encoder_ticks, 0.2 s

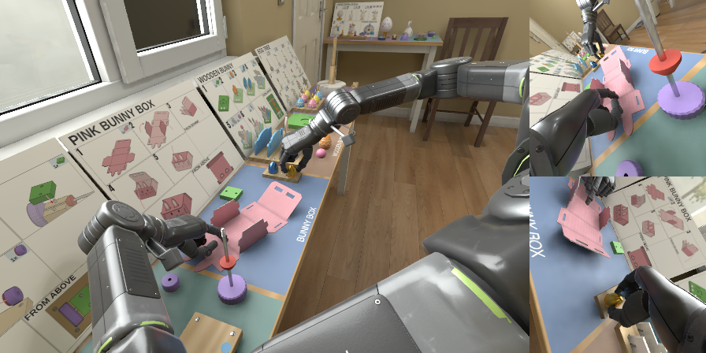R joints 88 40 -90 99 58 -41 8, 582 -81 33, 25 -5 -97, 52 85 9, 13, tips 15 27 124, 16 65 125, 6 43 71, -10 40 63, -21 39 57. L joints 57 53 -46 79 107 -72 -72, 530 281 0, 2 -14 -99, -17 98 -15, 0, tips 33 -78 95, 29 -110 121, 5 -41 64, -10 -38 59, -22 -38 54. Torso joints 157. Base. Camera 127 475 473, 60 -59 -54, -72 -70 -4
3044,2503,1019,3179,2713,1579,2135,13,15,27,124,16,65,125,6,43,71,-10,40,63,-21,39,57,2694,2651,1524,2942,3263,1224,1233,0,33,-78,95,29,-110,121,5,-41,64,-10,-38,59,-22,-38,54,157,0,0,2048

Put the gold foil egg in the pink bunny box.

3057,2505,1025,3185,2729,1567,2131,0,16,37,122,17,57,122,6,43,68,-10,40,61,-20,39,54,2696,2649,1511,2949,3239,1228,1243,1,33,-78,95,29,-103,124,5,-41,64,-10,-38,59,-22,-38,54,157,0,0,2048
